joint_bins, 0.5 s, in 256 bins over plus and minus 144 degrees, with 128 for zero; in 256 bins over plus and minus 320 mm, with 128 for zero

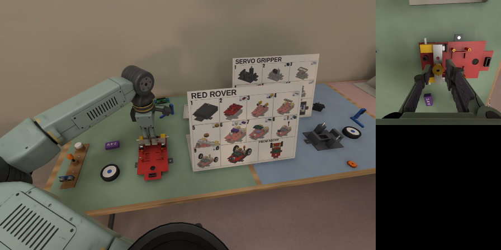R joints -66 96 83 112 81 94 44, 673 72 87, 0 1 -100, -100 3 0, 32. Torso joints 621. Base. Head -8 45. Camera 237 -11 573, 70 -10 -71, -14 -99 0

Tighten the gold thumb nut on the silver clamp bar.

128 132 130 128 126 124 73 67 128 128 128 128 128 128
